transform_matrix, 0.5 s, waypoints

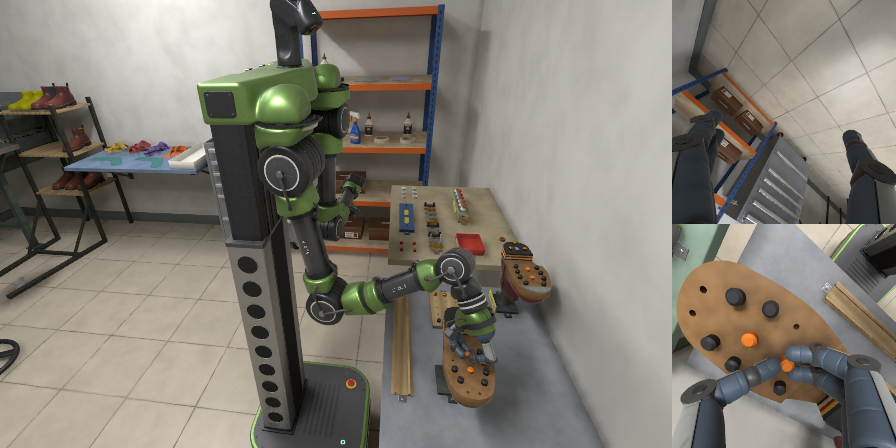R 495 -326 1010, 0 0 -100, -67 74 0, 4, tips 0 -11 129, 12 9 130, -12 10 131. L 83 564 884, -2 48 -88, -70 -63 -33, 126, tips 0 75 145, 12 -74 147, -12 -74 147. Base. Camera 306 -954 1703, -16 86 -48, 99 16 -3
right matrix: -0.742 -0.671 -0.001 0.495 -0.671 0.742 0.003 -0.326 -0.002 0.003 -1.000 1.010; gripper: 0.004; thumb: 0.000 -0.011 0.129; index: 0.012 0.009 0.130; middle: -0.012 0.010 0.131
left matrix: 0.716 -0.698 -0.017 0.083 -0.607 -0.634 0.479 0.564 -0.345 -0.333 -0.878 0.884; gripper: 0.126; thumb: 0.000 0.075 0.145; index: 0.012 -0.074 0.147; middle: -0.012 -0.074 0.147
base: 0.000 0.000 0.000

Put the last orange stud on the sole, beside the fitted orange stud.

right matrix: -0.742 -0.671 -0.002 0.495 -0.671 0.742 0.003 -0.326 -0.001 0.004 -1.000 1.009; gripper: 0.012; thumb: 0.000 -0.016 0.129; index: 0.012 0.014 0.131; middle: -0.012 0.015 0.131
left matrix: 0.716 -0.698 -0.016 0.083 -0.608 -0.634 0.478 0.564 -0.344 -0.333 -0.878 0.885
